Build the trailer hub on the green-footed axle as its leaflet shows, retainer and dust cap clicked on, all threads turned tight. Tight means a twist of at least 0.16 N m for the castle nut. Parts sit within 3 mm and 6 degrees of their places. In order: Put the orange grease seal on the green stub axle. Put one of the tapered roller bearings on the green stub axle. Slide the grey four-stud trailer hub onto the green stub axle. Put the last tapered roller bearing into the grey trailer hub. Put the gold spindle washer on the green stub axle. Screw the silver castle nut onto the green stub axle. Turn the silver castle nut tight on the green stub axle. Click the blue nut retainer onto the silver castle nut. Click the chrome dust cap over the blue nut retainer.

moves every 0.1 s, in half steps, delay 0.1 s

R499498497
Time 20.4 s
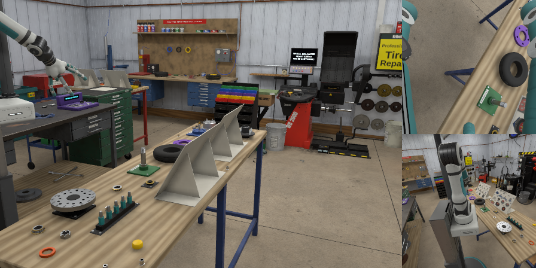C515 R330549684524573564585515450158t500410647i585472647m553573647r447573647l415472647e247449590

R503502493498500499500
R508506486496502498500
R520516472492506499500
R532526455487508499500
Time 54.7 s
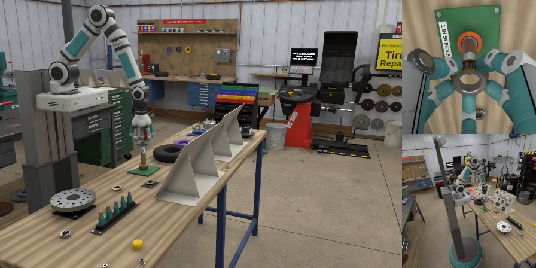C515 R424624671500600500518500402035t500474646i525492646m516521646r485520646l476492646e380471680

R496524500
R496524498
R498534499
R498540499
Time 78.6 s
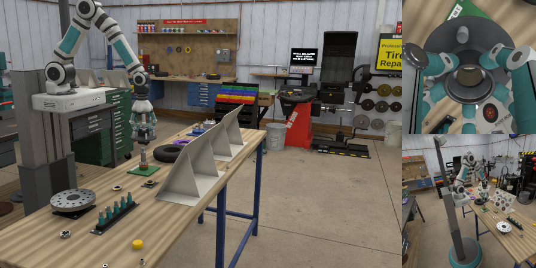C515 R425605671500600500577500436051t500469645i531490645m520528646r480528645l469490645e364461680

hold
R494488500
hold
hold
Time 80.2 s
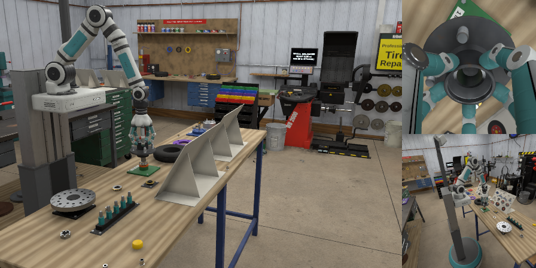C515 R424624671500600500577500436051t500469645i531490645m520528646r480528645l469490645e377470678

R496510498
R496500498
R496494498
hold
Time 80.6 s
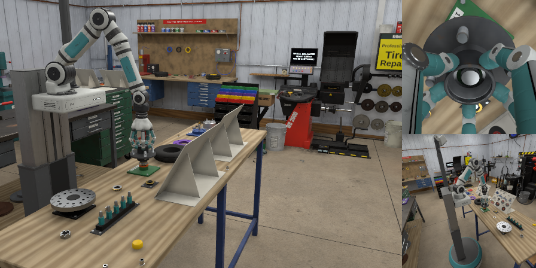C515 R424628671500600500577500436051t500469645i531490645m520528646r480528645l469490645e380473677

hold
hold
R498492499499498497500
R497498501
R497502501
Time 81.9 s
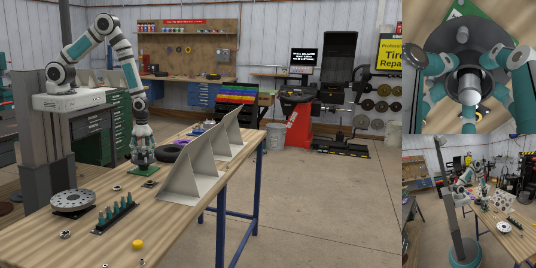C515 R424636671501600500577499436051t500469645i531490645m520528646r480528645l469490645e385478677

hold
hold
R498500499t500523488i468511481m479471481r520472482l532510482
R498500499500502500500t500499500i499500500m500499500r500499500l501500500
R496498498500500500500i500500501m500500501r500500501l500501500
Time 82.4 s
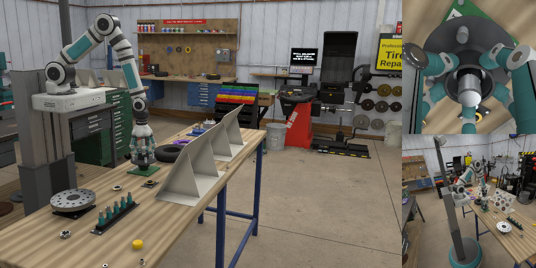C515 R424636671501600500577499436051t500468645i531489646m520529646r479528646l468490645e385479676

R496498498r500501500l500501500
R496488500t500501499i500500499m500500499l501500499
R496474500t500500499m500500499r500500499l500500499
R496448498t500498500i502500499m501502499r499502500l498499500
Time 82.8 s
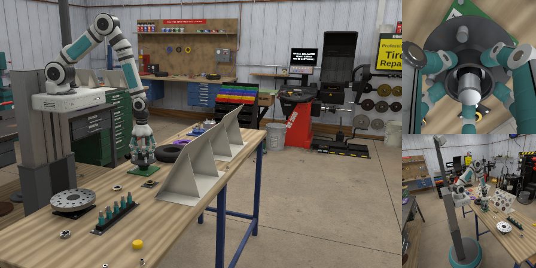C515 R424634671501600500577499436056t500466645i533489646m521530647r478530646l466489646e384477677

R495426496r499502499l498499500
R491424485500500496500t500497501i504499501m502502500r499501500l497499501
R487436469497500490500t500497501r499501500
R480456444495500485500t500497501i503499501l498499501
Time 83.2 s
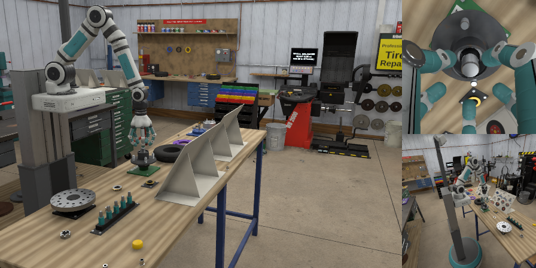C515 R423620669504600499577497436060t500463646i536488646m522532646r477531646l464488646e372466677

R471476423493500480500
R466498410490500477500t500498500
R465520406487500475500l499500500
R468542409486500481500t500499500
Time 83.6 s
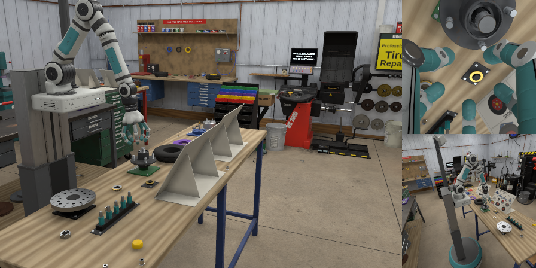C515 R418617652519598493575481437063t500461646i538488647m523532646r477532646l463488647e366463669

R470560416487500488500
R467568417494500500500
R466566421500502511500
R471550438505502515500
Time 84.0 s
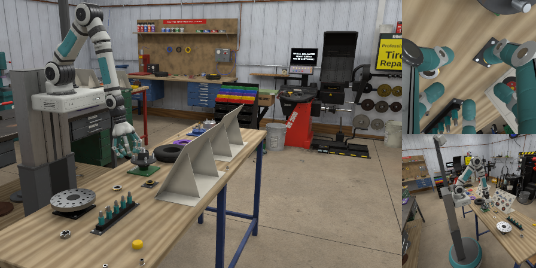C515 R412630634523596487574474438063t500460646i538488647m523532646r477532646l462488647e372473655

R479532457505500515500
R481522466505500513500
R482522469508500512500
R483526467508500512500
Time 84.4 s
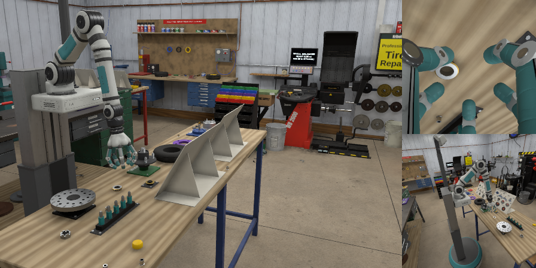C515 R407637625513599491576484437063t500460646i538488647m523532646r477532646l462488647e374479647

R479532461509500515500
R479534461511500515500
R484524470508500512500
R490512483504500506500
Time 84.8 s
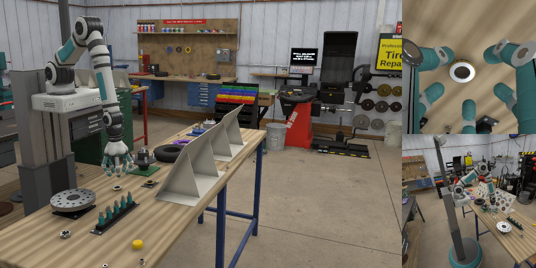C515 R403645617502600499577497436063t500460646i538488647m523532646r477532646l462488647e375486640

R493504495
hold
hold
hold
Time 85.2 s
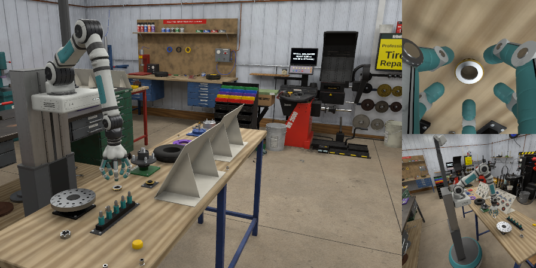C515 R402646616501600500577499436063t500460646i538488647m523532646r477532646l462488647e375487639

hold
hold
R500500500
hold
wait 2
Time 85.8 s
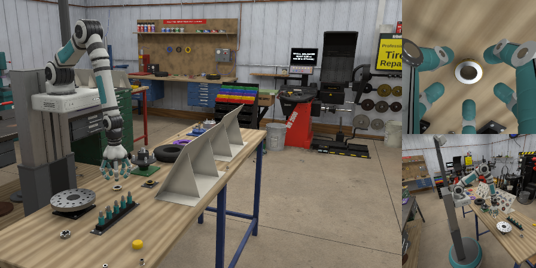C515 R403646616501600500577499436063t500460646i538488647m523532646r477532646l462488647e375488639

R499506497
R499514491
R503526482502500501500
R504536476
R501536481
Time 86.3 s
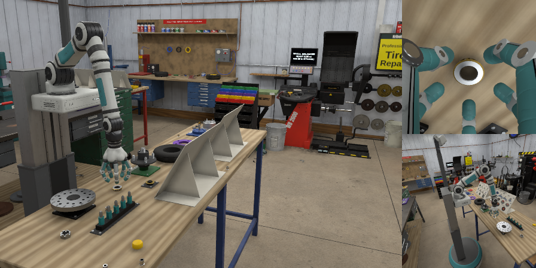C515 R403650613500600500577500436063t500460646i538488647m523532646r477532646l462488647e377493635

R501530492
R498522499
R497514501
R498506499
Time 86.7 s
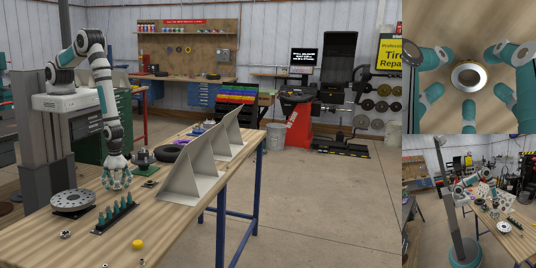C515 R403657611500600501577500437063t500460646i538488647m523532646r477532646l462488647e378498633

hold
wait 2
Rt500503500i496501500m499497500r501498501l503501500
Rt500504500i495502500m498496500r502497501l505502500
Rt500504500i495502500r503497500
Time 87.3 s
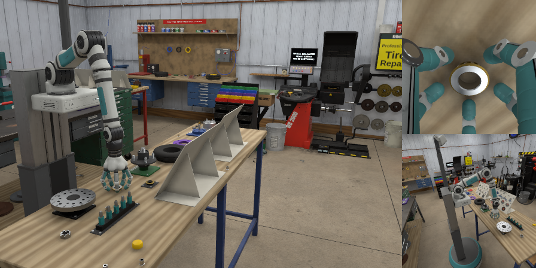C515 R404657611500600500577500436061t500462646i536488647m523531646r477531647l463488647e378498633

Rt500504500i495502500m497496500r503496500l505502500
Rt500504500i495502500r503496500l505501500
Rt500504500i495502500m497497500r503496500l505501500
Rt500504500i495502500m497496500r503496500l505501500
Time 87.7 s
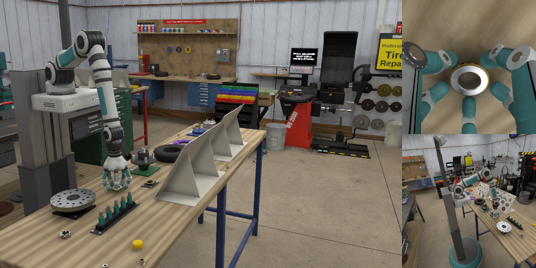C515 R404657611500600500577500436051t500467646i530490647m520527646r481527647l469490647e378498633

Rt500504500i495502500r503496500l505502500
Rt500504501i499500500m498496501r503496500l501500500
Rt500504500m501500500r500499499
Rt500501499i495501498m498498499r502497498l505502498
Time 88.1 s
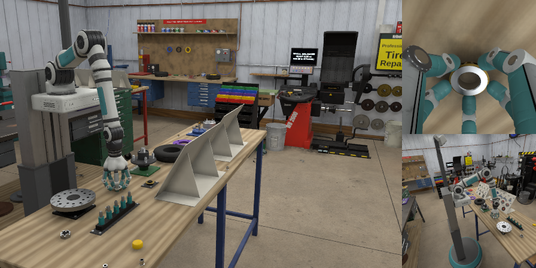C515 R404657611500600500577500436043t500471647i529491648m518524647r483524647l471490647e378498633

Rt500505497i488504495m494493496r506492496l511504496
Rt500508496i483505493m491488494r509487494l516506493
Rt500510496i482506492m490486493r510486493l517506492
R499492502i483506492m491487493
R499480502
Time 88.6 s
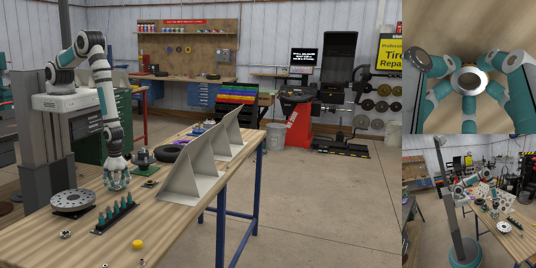C515 R404657611500600500577500436041t500472646i527491647m517523646r483523646l473491647e378498633

R500460506496500498500
R503436514494500493500
R509426532490498487500
R514426549486498481500
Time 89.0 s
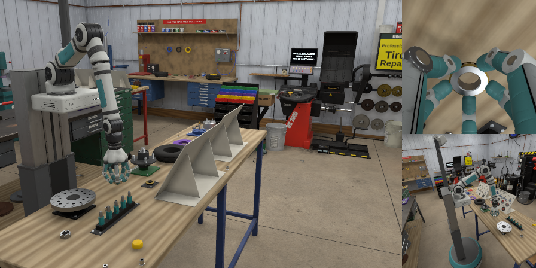C515 R405643616507600494577491437041t500472646i527491647m517523646r483523646l473491647e375487639

R519430564487496479500
R525432575490488483500
R529434583494480489500
R531436586498476495500
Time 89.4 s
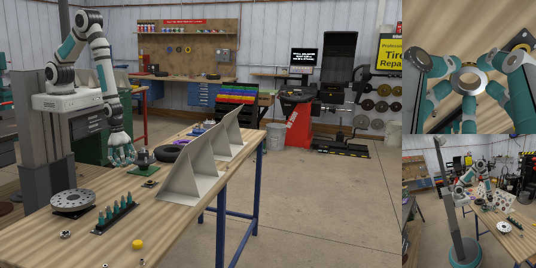C515 R412629632519598489582478447041t500472646i527491647m517523646r483523646l473491647e371473654

R533442589502474501500
R535446592504472506500i484507492r509486493
R537452595504476510500
R537462595507480516500
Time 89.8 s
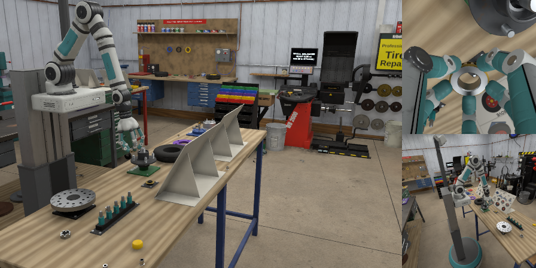C515 R418619650517598493590482461041t500472646i527491647m517523646r483523646l473491647e368465669

R533474587509486519500
R530486573509490521500
R522494552506494518500
R512498533504498512500
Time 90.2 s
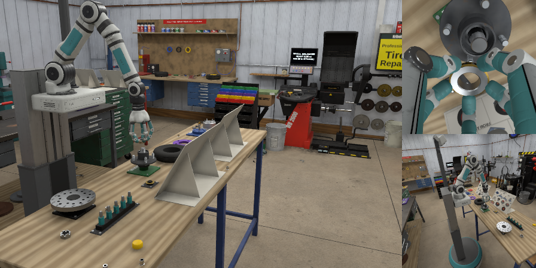C515 R425616666503600499595497468041t500472646i527491647m517523646r483523646l473491647e371466677

R506496518m492487493l516507493
hold
R496498498502498501500
hold
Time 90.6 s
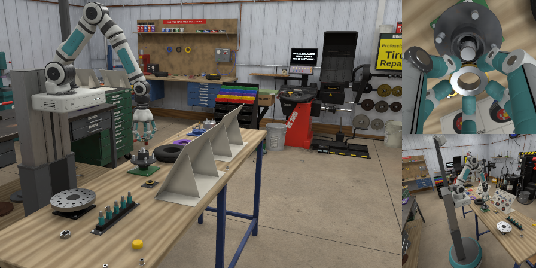C515 R426616669500600500595500469041t500472646i527491647m517523646r483523646l473491647e372466678

hold
R498498499
R496504500
R494516504
R491528507500502500500
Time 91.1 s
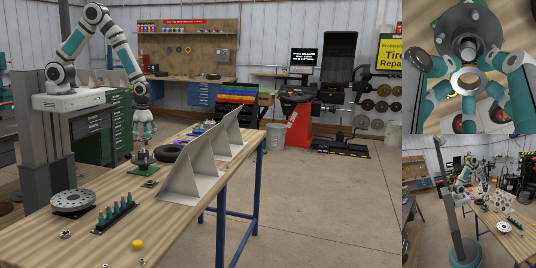C515 R426617669500600500595500469041t500472646i527491647m517523646r483523646l473491647e374467678

R490536509
R491536507
R492530503501500498500
R496524500
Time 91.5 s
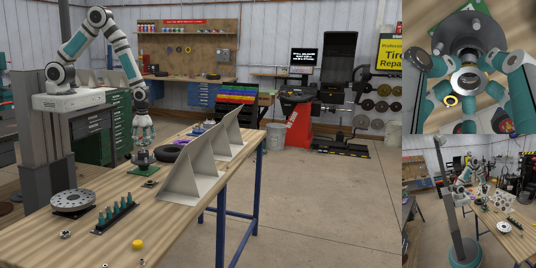C515 R424625671500600500595500468041t500472646i527491647m517523646r483523646l473491647e379472677

R496522498i485508493l516508492
R498520499
R498518499
R496512498
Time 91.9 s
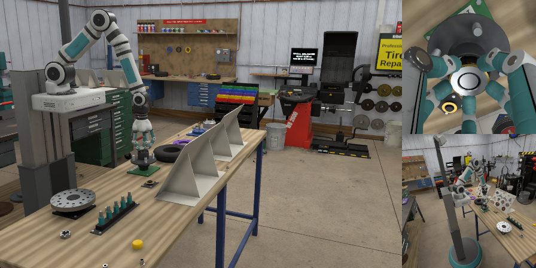C515 R424630671500600500595500468041t500472646i527492647m517523646r483523646l473491647e382475677

hold
hold
hold
R498498499
Rt500507497i488506495m494489495r507490495l512506495
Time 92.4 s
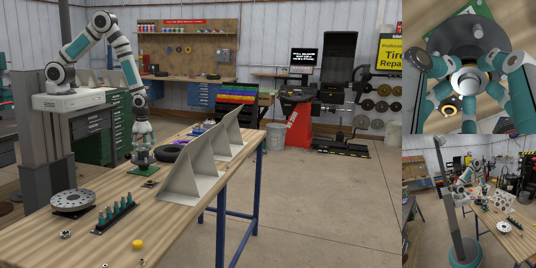C515 R424631671500600500595500468041t500472646i527492647m517524646r483523646l473491647e382475677

Rt500502499i496502499m498496499r502496499l504502499
R496496498500502500500t500499500i501500500m500501500r499500500l499500500
hold
R498496499500498500500t500499500m500500499r500500499
R498486499t500499500i501500500m501500500r500500499l500500499
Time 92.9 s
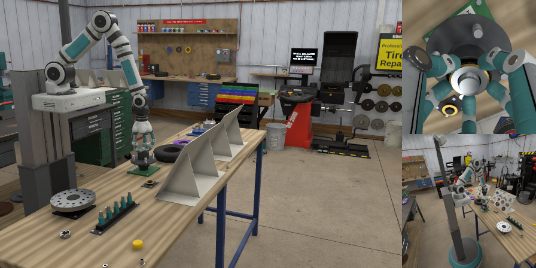C515 R424631671500600500594500467044t500471646i529491647m517525647r482525647l471490647e382475677

R499474497t500497500i503499500m502502500r499502500l498499500
R498458495t500495500i506498500m503504500r497504500l494498500
R498446488499500497500i505498499
R504450474499500493500l497499500
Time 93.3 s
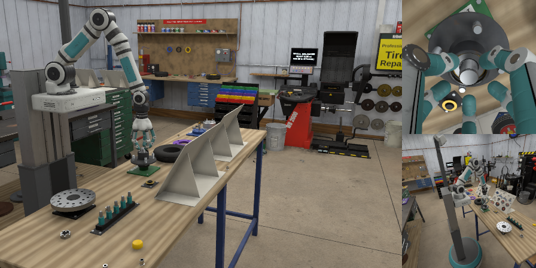C515 R425623670501600500595499468052t500466646i533490647m520528646r480527646l467489647e377470677

R509466456499500491500t500498500
R518486434496498488500
R523502417495494487500
R521520411494488489500
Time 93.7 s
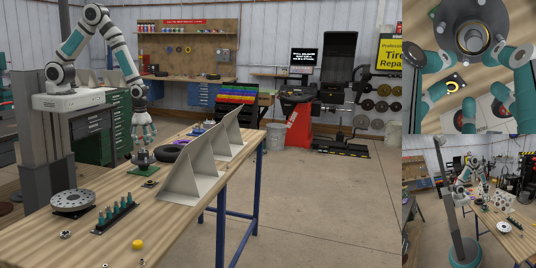C515 R428619659508600498595492470054t500465646i534489646m521529646r479528646l466489647e374468671

R519536413494480493500
R519550417494474500500
R517558423494470504500
R516564431497470507500
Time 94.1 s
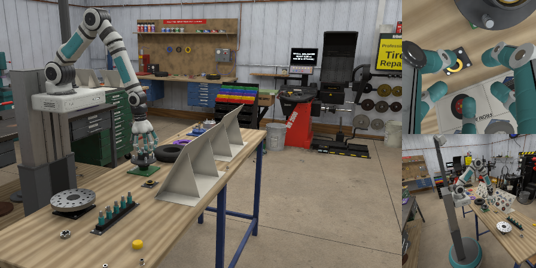C515 R433628640511599496598488486055t500464646i534489646m521529646r479528646l466489647e380478660

R512564440499474508500
R506558459503482510500
R503548477504488512500
R500534489503494510500
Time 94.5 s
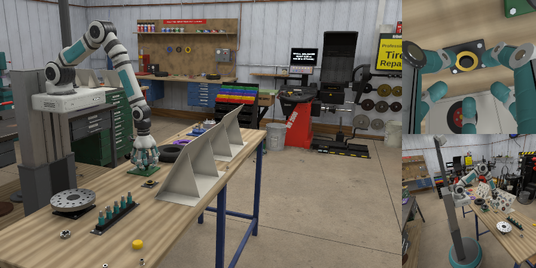C515 R435641629504600499600496503055t500464646i534489646m521529646r479528646l466489647e387492653

R500520496502498505500
R498508499501498503500
hold
hold
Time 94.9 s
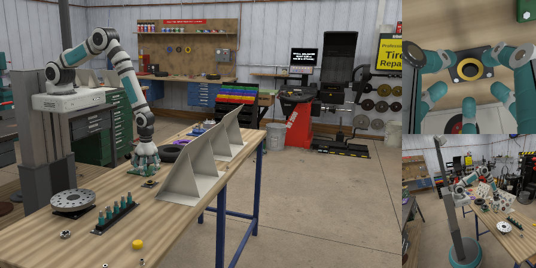C515 R435646628500600500600500506055t500464646i534489646m521529646r479528646l466489647e389495652

hold
R502506496
R506516496
R511530494
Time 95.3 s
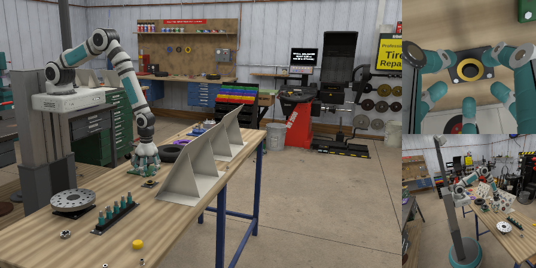C515 R436647628500600500600500505055t500464646i534489646m521529646r479528646l466489647e390497651

R514538493
R509538493
R504530495
R499522497
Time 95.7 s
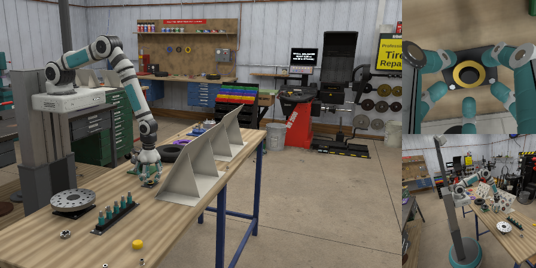C515 R439655627500600500600500505055t500464646i534489646m521529646r479528646l466489647e393504650

R498514499
R498506499
hold
hold
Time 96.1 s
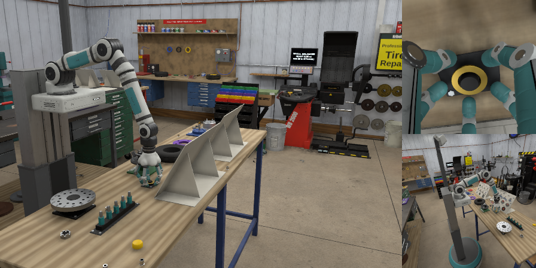C515 R439658627500600500600500505054t500464646i534489646m521529646r480528646l467489647e393506649

Rt500501500i499500500m499499500r501499500l502501499
Rt500504500i496501500m498496500r503496500l505502499
Rl505502500
Rt500504500i496501500m497496500r503496500
Rt500504500i496501500m497496500r503496500l504501500
Rt500504500i496501500m497496500r503496500l505502500
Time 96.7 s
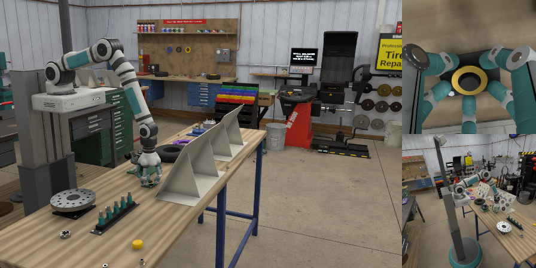C515 R439658627500600500600500505044t500470646i530490646m518524646r483524646l472491647e393506649

Rt500504500i496502500m497496500r503496500l505502500
Rt500504500i496502500m497496500r503496500l505502500
Rt500499500i496502500m500500499r500499500l500500499
Rt500501499i497501499m498497498r502497498l504501498
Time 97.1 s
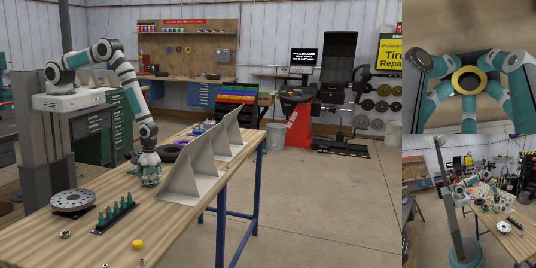C515 R439657627500600500600500505039t500472647i527491647m516522647r485521647l475492647e393506649

Rt500505498i493502497m495493496r505493496l508502496
Rt500507497i492502496m494491496r506492495l511503496
R497496501r506493496
R497486501i492503496m495493497
